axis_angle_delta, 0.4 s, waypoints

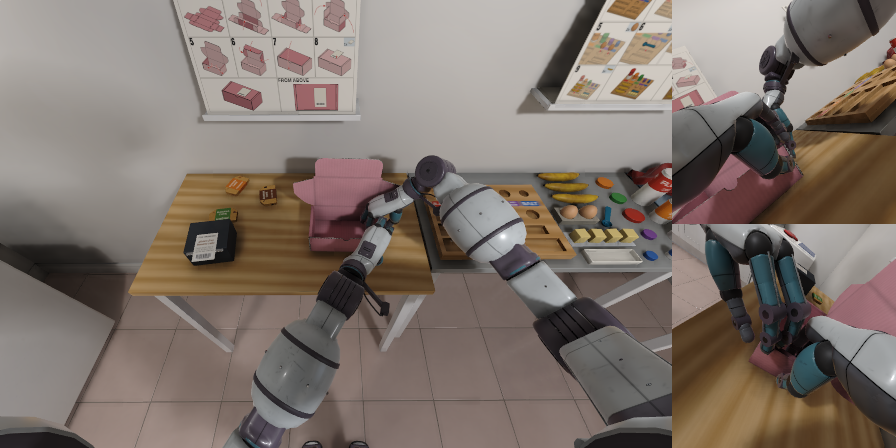R 647 -135 29, 0 4 -100, -1 100 4, 5, tips 21 46 152, 30 72 153, 6 72 153. L 571 -131 72, 60 -29 -75, -67 33 -66, 32, tips 22 -33 154, 29 -83 155, 6 -87 155. Base. Head 0 52. Camera 129 1 719, 62 0 -79, 0 -100 0

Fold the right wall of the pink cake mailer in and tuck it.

right position: 0.1 -0.1 -0.3; rotation: -0.32 0.86 -0.41 0.1; gripper: 0.9; thumb: 0.0 -0.2 0.0; index: 0.0 0.2 0.0; middle: 0.0 0.2 0.0
left position: 0.4 0.0 -1.4; rotation: 0.21 0.98 0.01 1.9; gripper: 1.7; thumb: 0.0 -0.1 0.0; index: 0.0 0.1 0.0; middle: 0.0 1.1 -0.1
head: -0.1 0.0
